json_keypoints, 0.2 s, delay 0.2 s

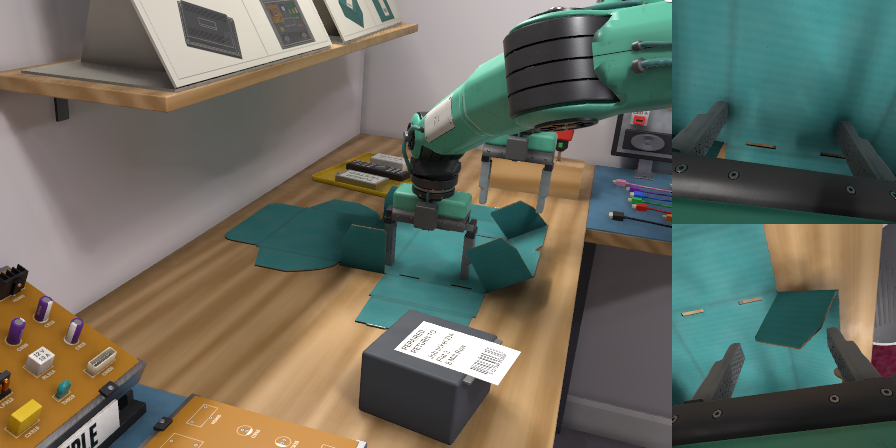R 458 -263 86, 1 6 -100, -99 17 0, 84. L 581 -118 15, -1 -6 -100, -99 15 0, 109. Base. Camera 525 917 468, 18 -92 -36, -98 -21 5
{"right": {"points": [456.7, -270.2, 206.1, 508.9, -271.7, 86.2, 406.7, -254.2, 86.4]}, "left": {"points": [581.9, -111.0, 134.9, 516.9, -108.2, 15.1, 644.7, -127.7, 15.1]}, "base": [0.0, 0.0, 0.000]}

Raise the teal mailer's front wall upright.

{"right": {"points": [428.9, -262.7, 153.7, 480.7, -264.3, 33.7, 378.6, -246.7, 34.1]}, "left": {"points": [581.2, -109.5, 117.0, 515.6, -107.5, -2.6, 643.9, -127.5, -2.8]}, "base": [-0.1, 0.0, 0.000]}
